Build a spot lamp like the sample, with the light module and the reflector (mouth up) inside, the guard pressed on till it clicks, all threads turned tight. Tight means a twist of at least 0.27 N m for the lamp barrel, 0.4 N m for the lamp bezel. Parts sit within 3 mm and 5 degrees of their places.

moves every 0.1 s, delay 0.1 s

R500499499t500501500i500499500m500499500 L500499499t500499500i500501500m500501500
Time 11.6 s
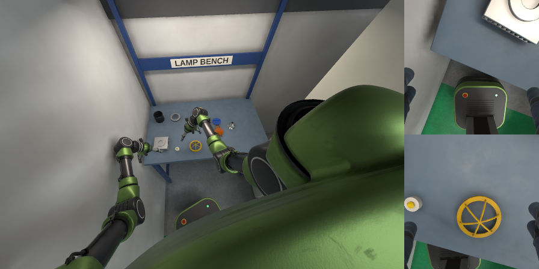C558 R480716382496600506587500549126t500425646i512574647m488574647e528648307 L412716342500600503591499541126t500575645i512426647m488426647e430648253

R510499501506501503500t500509500i500491500m500491500 Lt500491500i500509500m500509500
R525498503514501507500t500512500i500488500m500488500 L500498499t500488500i500512500m500512500
R548498506523502512500t500511500i500489500m500489500 L500497499t500489500i500511500m500511500
R567496510530503515500t500510499i500490499m500490499 Lt500489500i500511500m500511500
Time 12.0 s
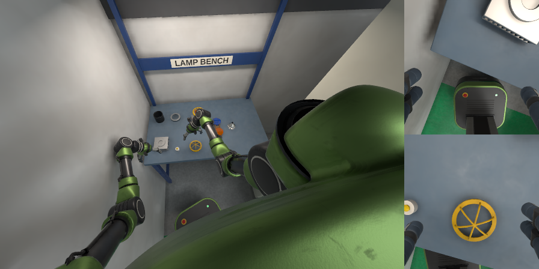C559 R487716384490598519588500548109t500436646i512562647m488562647e534652299 L412716342500600503591499541110t500564646i512437647m488437647e430648253

R578496512532504516500t500511500i500489500m500489500 Lt500489500i500511500m500511500
R579497514532503516500t500511500i500489500m500489500 Lt500489500i500511500m500511500
R566498512529503514500t500511500i500489500m500489500 Lt500489500i500511500m500511500
R550499510525502512500t500508500i500494500m500494500 Lt500489500i500511500m500511500
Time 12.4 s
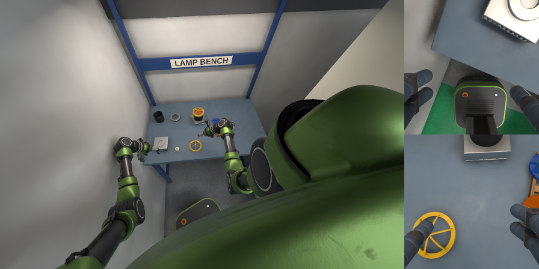C558 R512715390473580554590500544084t500449646i512550647m488550647e541656283 L412715342500600504591499541085t500551646i512450647m488450647e429648254

R531499505518502508500t500502500i500498500m500498500 Lt500489500i500511500m500511500
R515499502510501504500t500507500i500495500m500495500 Lt500489500i500511500m500511500
Rt500517498i500486499m500486499 Lt500489500i500512500m500512500
Rt500505500i500496500m500496500 Lt500488500i500512500m500512500
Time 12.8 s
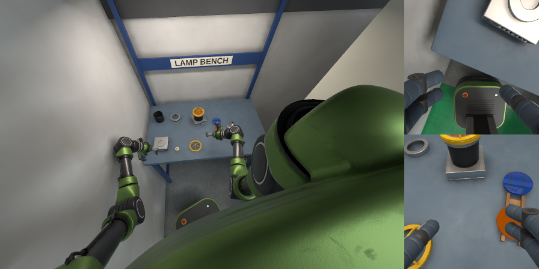C558 R520714391469568566590500543068t500458646i512543647m488543647e543656279 L412715342500600503591499541059t500538646i512463647m488463647e430648254

Rt500496500i500503500m500503500 Lt500495499i500504499m500504499
Ri500507500m500507500 Lt500484496i500512497m500512497
Rt500494500 Lt500495499i500504499m500504499
Lt500487497i500510498m500510498
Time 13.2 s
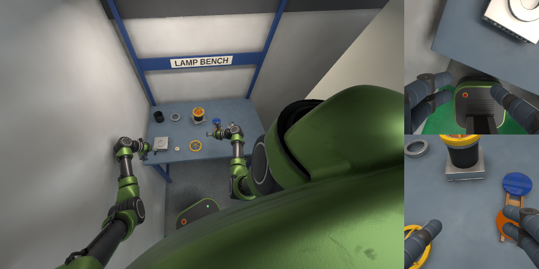C558 R520714391469568566590500543073t500455646i512545647m488545647e543656279 L412715342500600503591499541034t500525644i512474645m488474645e430648254

R500499498 L500499498t500505502i500498502m500498502
hold
hold
Li500498500m500498500
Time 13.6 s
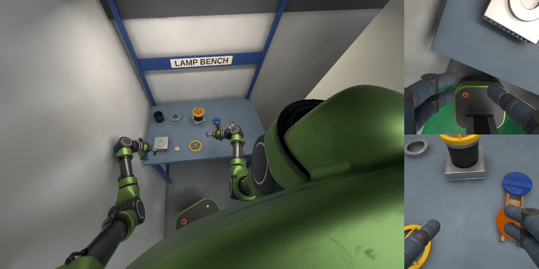C558 R520714391469568566590500543074t500454645i512546646m488546646e543656278 L412715342500600503591499541039t500529645i512472647m488472647e430648254

hold
R500499499
B501500500
B506498497
B516496491
B527493485
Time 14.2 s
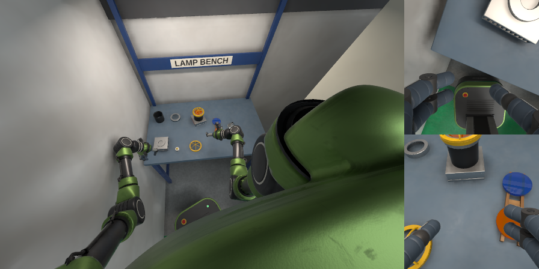C558 R520714392469568566590500543074t500454645i512546646m488546646e542657281 L412715343500600504591499541041t500530646i512472646m488472646e429648257

L500501503 B537490480
B545487476
B551486473
B553485472
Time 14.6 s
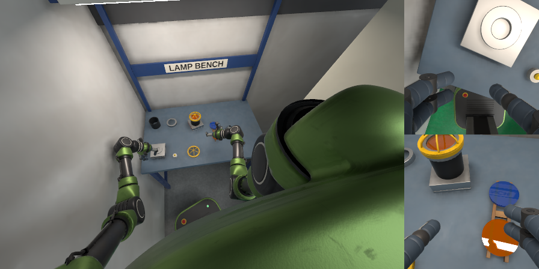C558 R520714392469568566590500543074t500454645i512546646m488546646e542656282 L412715343500600504591499541041t500530646i512472646m488472646e429648258

B552485472
B549486473
B545487475
B538489479
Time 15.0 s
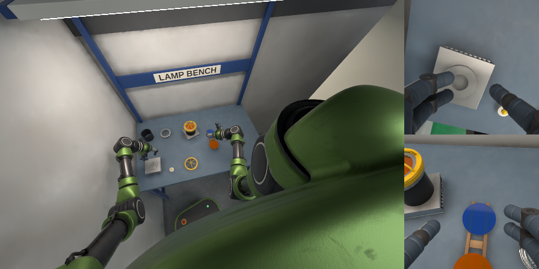C559 R520714391469569566590500543074t500454645i512546646m488546646e543656279 L412715341500600503591499541041t500530646i512472646m488472646e430648255

B529492484
B518495490
B508498495
hold
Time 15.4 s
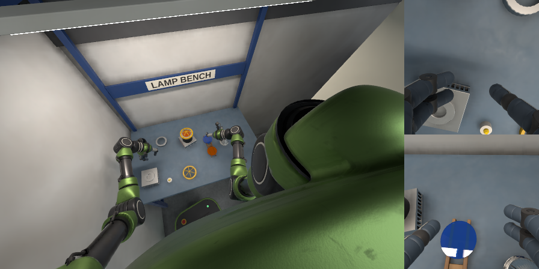C559 R520715390469569566590500543074t500454645i512546646m488546646e543656276 L412715340500600503591499541041t500530646i512472646m488472646e431648251

hold
hold
hold
hold
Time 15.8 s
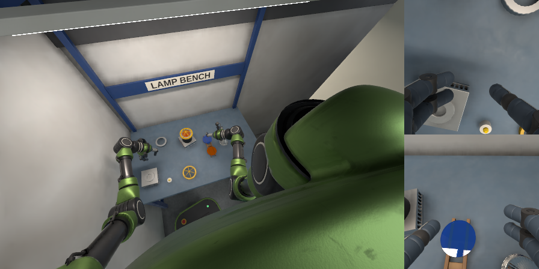C558 R520714392469568566590500543074t500454645i512546646m488546646e542657280 L412715342500600504591499541041t500530646i512472646m488472646e430648255

hold
hold
hold
hold
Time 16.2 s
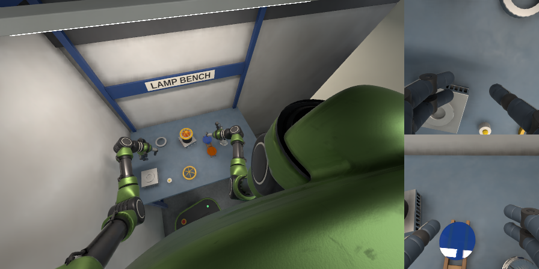C559 R520714391469569566590500543074t500454645i512546646m488546646e543656278 L412715341500600503591499541041t500530646i512472646m488472646e430648253

L508502489511495501500
L517506479521489502500
L532512461528483502500
L544514447527480501500
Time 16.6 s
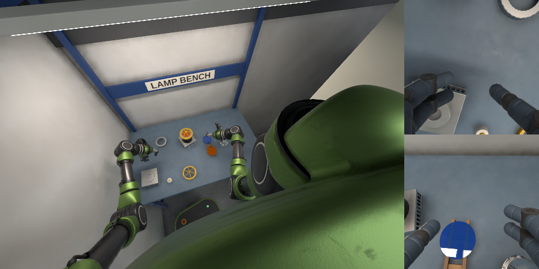C559 R520714391469568566590500543074t500454645i512546646m488546646e543656278 L415717338498598517588494548041t500530646i512472646m488472646e437654236

L553518437516478498500
L555522436501477495500
L550526444484478493500
L542529455473480492500
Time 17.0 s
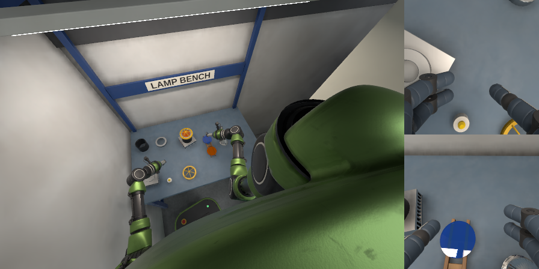C558 R520714392469568566590500543074t500454645i512546646m488546646e542657280 L432723319493595530572484567041t500530646i512472646m488472646e448656208

L529527471473485493500
L517523482478489495500
L508514492487494497500
hold
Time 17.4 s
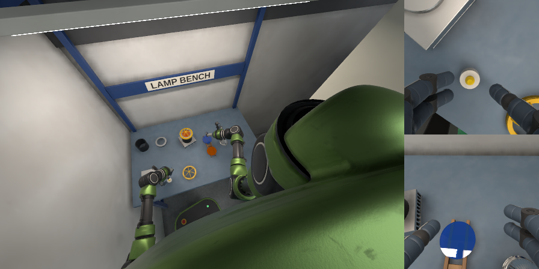C558 R520714391469568566590500543074t500454645i512546646m488546646e543656279 L442732308497600500558501581041t500530646i512472646m488472646e446656210

hold
L500499498
hold
hold
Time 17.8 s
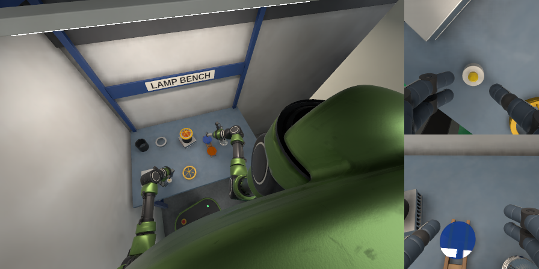C558 R520714392469568566590500543074t500454645i512546646m488546646e542656279 L443733307498600497557503582041t500530646i512472646m488472646e446657211

L500509501
L500518503
L501523503
R500499499 L500521501
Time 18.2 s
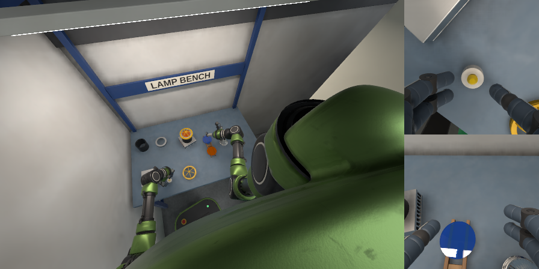C558 R520714392469568566590500543074t500454645i512546646m488546646e542656279 L443737308498600497557503582041t500530646i512472646m488472646e446657213

L500513499
L500506499
hold
hold
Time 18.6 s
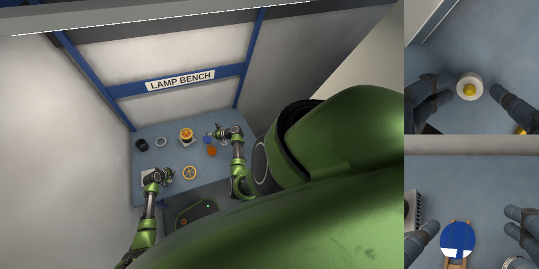C558 R520714392469568566590500543074t500454645i512546646m488546646e542656279 L443742308498600497557503582041t500530646i512472646m488472646e446657215

hold
Lt500495500i500505500m500505500
hold
Lt500495500
Lt500495500i500505500m500505500
Lt500495500i500505500m500505500
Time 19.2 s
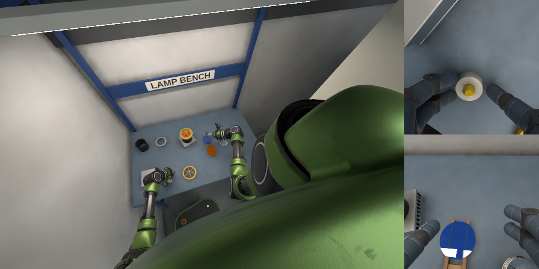C558 R520714392469568566590500543074t500454645i512546646m488546646e542656279 L443742308498600497557503582032t500525646i512476646m488476646e446657215

Lt500495500
Lt500499500i500505500m500505500
Lt500497499i500502500m500502500
Lt500493497i500504498m500504498
Lt500488495i500507497m500507497
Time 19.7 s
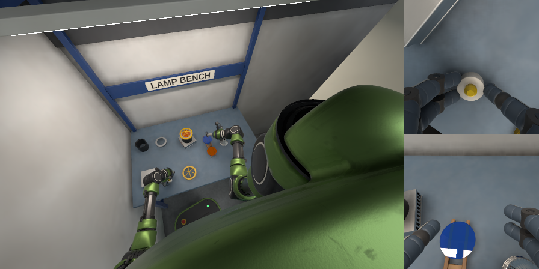C558 R520714392469568566590500543074t500454645i512546646m488546646e542656279 L443742308498600497557503582025t500522646i512480647m488480647e446657215

L500495499t500488496
L500486499i500508498m500508498
L492473500500496500500t500490497
L476459501500490500500
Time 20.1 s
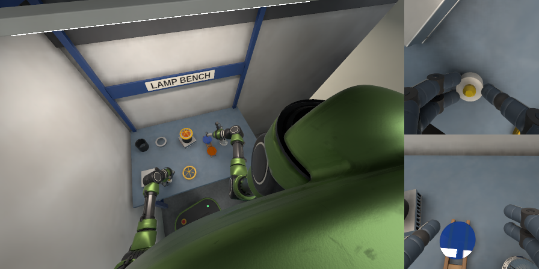C558 R520714392469568566590500543074t500454645i512546646m488546646e543656279 L443739308498600497557503582023t500520645i512479646m488479646e446657213

L455452503500484500500t500491497i500509497m500509497
L436453504500480500500
L429466505500479500500
L432485504500480501500
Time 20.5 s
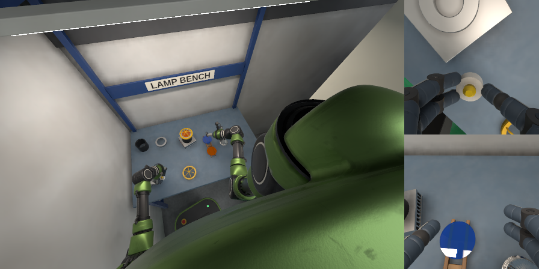C558 R520714392469568566590500543074t500454645i512546646m488546646e542656279 L427724310499600497541503591023t500520645i512480646m488480646e446657214

L446503503499483501500
L466517501499488501500
L483519501500493501500
L495513499
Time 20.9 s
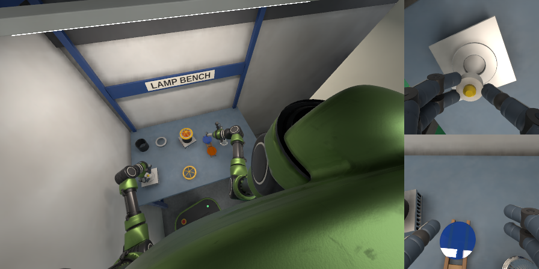C558 R520714392469568566590500543074t500454645i512546646m488546646e543656279 L410725311500600496523504597023t500520645i512480646m488480646e445657219

L499505499
hold
hold
hold
